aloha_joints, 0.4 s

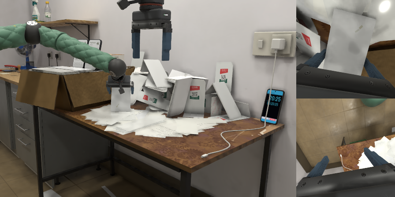R joints 2 109 10 103 111 -96 16, 597 -658 326, 0 0 -100, 0 100 0, 110. L joints 105 4 -116 76 67 -92 121, 940 -71 101, 51 53 -68, -73 68 -2, 110. Torso joints 485. Camera 64 -1225 359, 67 72 -20, 73 -68 2
[1.824, 0.063, -2.018, 1.334, 1.177, -1.598, 2.105, 1.00, 0.029, 1.907, 0.179, 1.796, 1.941, -1.683, 0.272, 1.00, 0.485]

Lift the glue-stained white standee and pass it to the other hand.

[1.823, 0.062, -2.018, 1.332, 1.178, -1.599, 2.102, 0.95, 0.029, 1.907, 0.179, 1.796, 1.941, -1.683, 0.272, 1.00, 0.485]
